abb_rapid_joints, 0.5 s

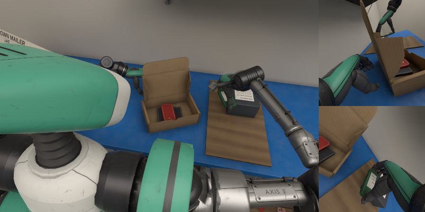R joints 98 84 -84 112 76 -56 10, 536 -358 926, 7 -13 -99, 94 33 3, 91, tips 14 -9 124, 21 97 125, 4 98 125, -13 92 121, -28 93 108. L joints 52 13 -29 81 76 -71 -27, 566 -44 870, -15 -46 -87, -48 81 -35, 50, tips 15 -14 124, 21 -79 125, 4 -79 125, -13 -80 122, -27 -82 109. Torso joints 191. Base. Camera -81 -216 1513, 65 13 -74, 20 -98 0
T_ROB_R: MoveAbsJ [97.6,83.9,-84.0,111.8,76.1,-55.8,9.9], vmax, fine, tool0;
T_ROB_R: g_MoveTo 90.9;
T_ROB_R: Set_thumb [14.2,-8.5,124.1];
T_ROB_R: Set_index [21.3,97.1,125.2];
T_ROB_R: Set_middle [3.8,97.7,125.1];
T_ROB_R: Set_ring [-12.7,91.5,121.5];
T_ROB_R: Set_little [-27.7,92.5,107.8];
T_ROB_L: MoveAbsJ [51.7,12.5,-29.1,80.8,75.7,-70.6,-26.9], vmax, fine, tool0;
T_ROB_L: g_MoveTo 49.6;
T_ROB_L: Set_thumb [14.8,-14.5,124.3];
T_ROB_L: Set_index [20.8,-78.8,125.2];
T_ROB_L: Set_middle [3.7,-79.5,125.1];
T_ROB_L: Set_ring [-12.6,-79.5,121.5];
T_ROB_L: Set_little [-27.5,-81.9,109.2];
Set_torso [191.2];
Set_base [0.0,0.0,0.0];

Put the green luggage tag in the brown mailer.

T_ROB_R: MoveAbsJ [96.5,86.6,-83.2,113.1,94.9,-53.3,-20.1], vmax, fine, tool0;
T_ROB_R: g_MoveTo 75.8;
T_ROB_R: Set_thumb [14.7,5.6,127.1];
T_ROB_R: Set_index [21.1,87.5,126.4];
T_ROB_R: Set_middle [3.7,92.8,125.1];
T_ROB_R: Set_ring [-12.7,91.2,121.5];
T_ROB_R: Set_little [-27.8,92.5,107.8];
T_ROB_L: MoveAbsJ [56.0,8.3,-38.6,73.0,77.8,-61.2,-26.4], vmax, fine, tool0;
T_ROB_L: g_MoveTo 49.5;
T_ROB_L: Set_thumb [14.9,-14.4,124.3];
T_ROB_L: Set_index [20.7,-78.9,125.2];
T_ROB_L: Set_middle [4.1,-79.5,125.1];
T_ROB_L: Set_ring [-12.6,-79.5,121.6];
T_ROB_L: Set_little [-27.5,-82.2,109.2];
